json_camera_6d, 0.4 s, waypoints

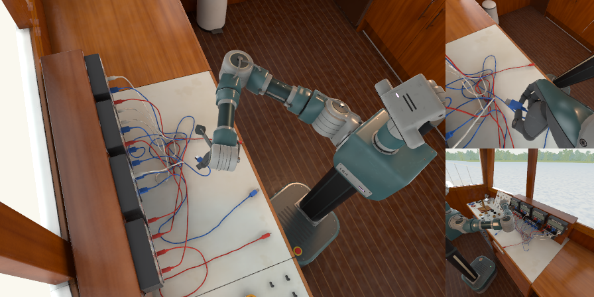R -68 52 1091, -60 42 68, 54 -41 73, 5, tips 18 33 106, 18 60 109, 6 45 62, -10 42 56, -22 42 51. Base. Camera 1985, 8 -46 -89
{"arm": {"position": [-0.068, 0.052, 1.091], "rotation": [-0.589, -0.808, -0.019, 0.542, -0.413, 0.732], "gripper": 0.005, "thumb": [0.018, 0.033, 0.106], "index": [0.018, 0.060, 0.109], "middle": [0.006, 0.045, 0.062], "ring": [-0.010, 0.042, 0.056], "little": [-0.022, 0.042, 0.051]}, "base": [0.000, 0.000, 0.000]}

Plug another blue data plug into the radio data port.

{"arm": {"position": [-0.127, 0.086, 1.054], "rotation": [-0.824, -0.293, -0.485, -0.081, -0.786, 0.612], "gripper": 0.000, "thumb": [0.018, 0.042, 0.101], "index": [0.020, 0.048, 0.102], "middle": [0.006, 0.044, 0.063], "ring": [-0.011, 0.042, 0.056], "little": [-0.022, 0.042, 0.051]}, "base": [0.000, 0.000, 0.000]}
